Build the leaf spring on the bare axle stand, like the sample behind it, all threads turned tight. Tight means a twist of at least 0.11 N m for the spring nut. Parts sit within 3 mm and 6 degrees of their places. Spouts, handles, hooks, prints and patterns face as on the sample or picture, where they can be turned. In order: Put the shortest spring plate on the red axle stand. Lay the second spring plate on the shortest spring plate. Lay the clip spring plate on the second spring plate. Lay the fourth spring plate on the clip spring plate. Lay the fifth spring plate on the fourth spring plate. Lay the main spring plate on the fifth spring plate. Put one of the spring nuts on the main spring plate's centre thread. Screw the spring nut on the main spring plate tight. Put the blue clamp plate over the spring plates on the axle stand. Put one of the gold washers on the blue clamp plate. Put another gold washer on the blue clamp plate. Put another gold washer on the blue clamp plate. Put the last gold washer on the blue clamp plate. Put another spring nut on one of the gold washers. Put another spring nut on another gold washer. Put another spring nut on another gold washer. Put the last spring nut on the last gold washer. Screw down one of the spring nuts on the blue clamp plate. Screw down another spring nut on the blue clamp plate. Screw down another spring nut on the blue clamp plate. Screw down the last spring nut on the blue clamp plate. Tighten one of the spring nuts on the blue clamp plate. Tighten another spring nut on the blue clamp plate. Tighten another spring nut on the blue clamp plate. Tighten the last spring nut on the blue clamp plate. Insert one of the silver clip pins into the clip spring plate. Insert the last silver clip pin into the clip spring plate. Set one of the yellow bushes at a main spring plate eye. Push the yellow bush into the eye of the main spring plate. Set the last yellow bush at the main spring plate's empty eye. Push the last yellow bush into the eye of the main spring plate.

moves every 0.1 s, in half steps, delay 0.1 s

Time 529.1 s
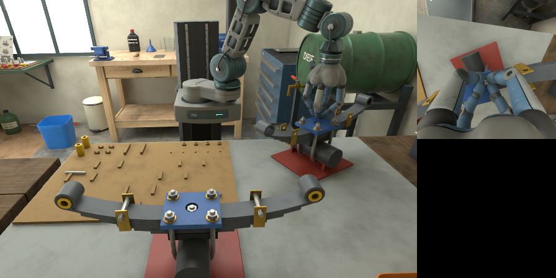C528 R591579448500600500568500426012t500485657i514500656m500516657r484500656e540495496

R500500500502604499500
R500500500500604500500t500505498i495500498m500491496r508500496
R501502502501604502500t500504499i499500500m500494498r505500498
R500506500501604502500
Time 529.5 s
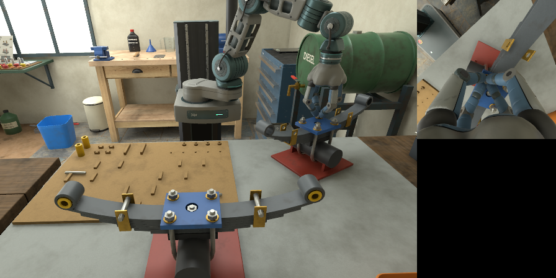C528 R591579448501600500507500400006t500487656i511500654m500512655r489500654e541495498

R498506501501604502500t500502499i499500500m500496498
R499506503500604500500t500503499i498500500
R501508502500604500500r501500500
R500508500500604500500i497500499m500495498r502500500e513506513
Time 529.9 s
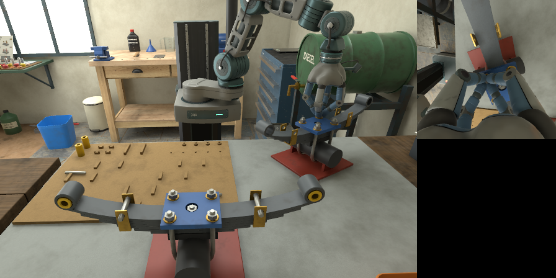C528 R591578448500600500435500424006t500487656i513500655m500513656r488500655e543496500

R500508500500604500500
R500508500501606502500t500503498i496500498m500494497r504500498
R500508500503606501500t500504498i494500497m500493497r506500497
R498508501500604500500t500505497i492500496r508500496
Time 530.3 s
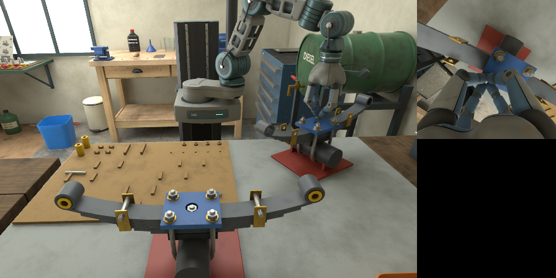C528 R591578448500600500400500491004t500488656i513500655m500511655r487500656e545497502

R501508502500596500500m500493497
R501508502501562502500t500506497i491500496m500491496r509500496
Rt500507497m500489495
hold
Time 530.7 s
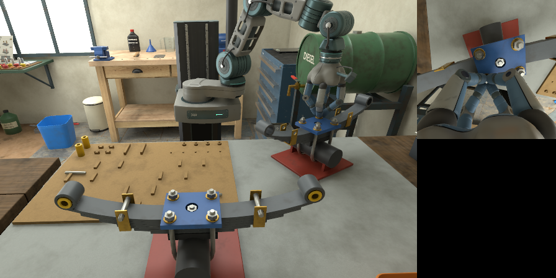C528 R590578448500600500415500553004t500488655i512500655m500512655r488500655e546497503

hold
Rt500505498i492500496m500492496r507500497
Rt500502499i497500499m500497499r502500499
Rt500499500i501500500m500501500r499500500
R500508500t500497500i503500500m500503500r497500500
Rt500495500i505500500m500505500r495500500
Rt500492501i508500501m500508501r492500501
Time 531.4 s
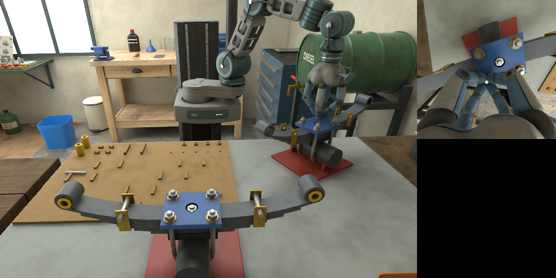C528 R591578448500600500416500554008t500487656i514500655m500513655r487500655e546497503

R500506500500500500500t500490501i510500502m500510502r490500502
Rt500493501i509500502m500510502r494500502
R498500501t500498501i503500501m500505501
R498494501i499500501m500500501
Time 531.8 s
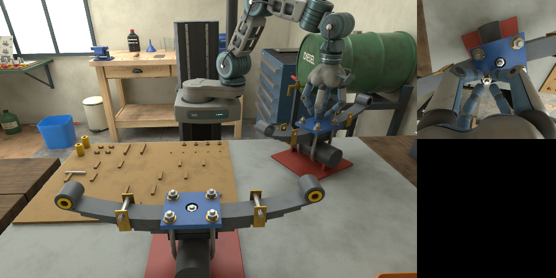C528 R591579448500600500416500554027t500477657i524500657m500523657r478500657e546498503

R500488500i498500500
R500476500m500498500
R500468500
R500476500
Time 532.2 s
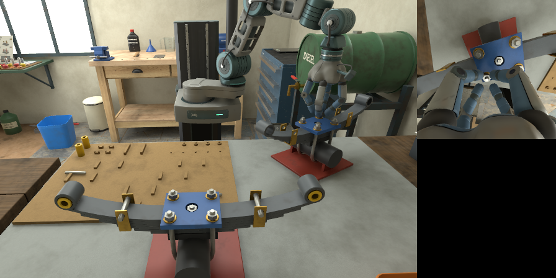C528 R591576448500600500416500554025t500478658i522500657m500522658r478500658e546497503

hold
hold
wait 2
Rt500497501i505500502m500504501r495500502
Rt500479506i523500506m500521506r477500506
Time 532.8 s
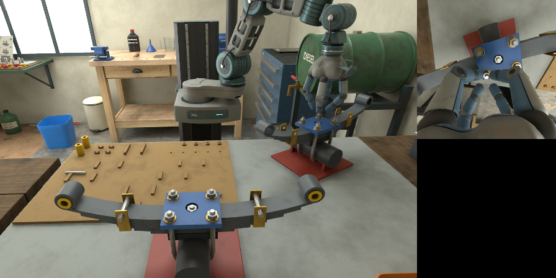C528 R591574448500600500416500554025t500478658i522500657m500522657r478500658e545497503

Rt500455506i568500501m500546506r432500501
Rt500439500i590500484m500562501r410500484
Rt500449494i578500477m500554495r422500476
Rt500469493r454500477
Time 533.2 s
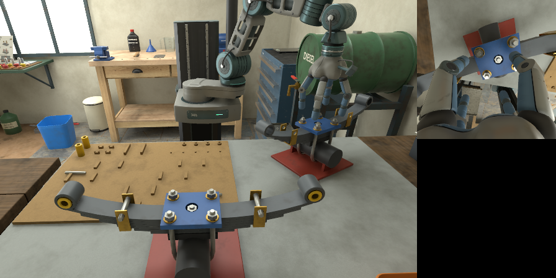C528 R591574448500600500416500554124t500427663i591500658m500570664r409500659e545497503

Ri518500488
Ri509500493r492500494
Rr495500496
R499500498500494500500t500512500m500489500
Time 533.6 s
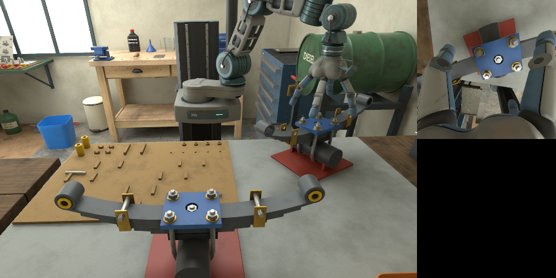C528 R591574448500600500416500554160t500407658i622500640m500593658r378500640e545497503

R499500498500484500500m500489500
R500500500500464500500t500511500m500489500
R500500500500438500500t500510499m500491499
R500500500500422500500t500511499m500490499
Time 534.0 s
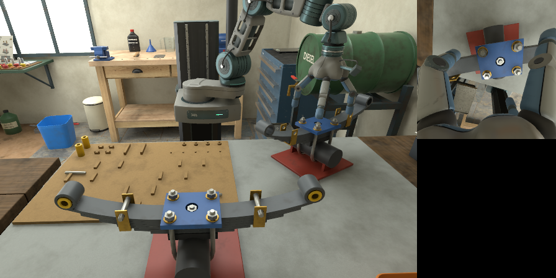C528 R591574448500600500407500537143t500419658i624500638m500581658r376500638e545497503

R497500499500418500500t500511500m500490500
R497498499500416500500t500512500m500489500
R500498500502416499500t500513500m500488500
R500500500502416499500t500512500m500489500e498498497
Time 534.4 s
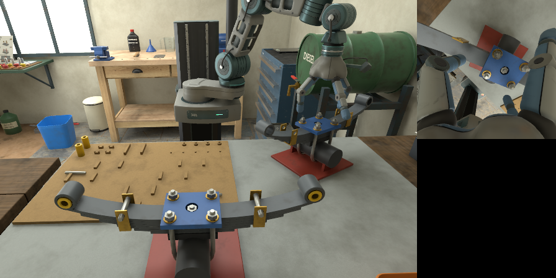C528 R590574448500600500403500475117t500434658i624500638m500570658r376500638e543496502

R500500500500416500500t500512500m500489500
R501500502499436498500t500512500m500489500
R499500498500470500500t500512500m500489500
R499500498t500512500m500488500
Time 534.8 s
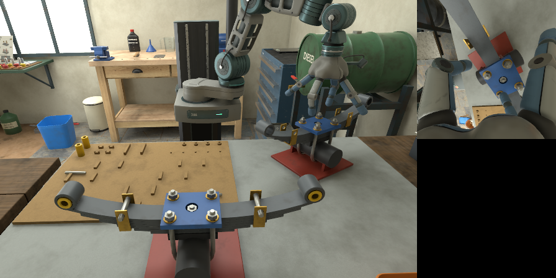C528 R590574448500600500428501431089t500449657i624500638m500557658r376500638e543495501

R501500502500500500500t500512500m500488500
Rt500512500m500487500
Rt500512500m500487500
Rt500512500m500487500
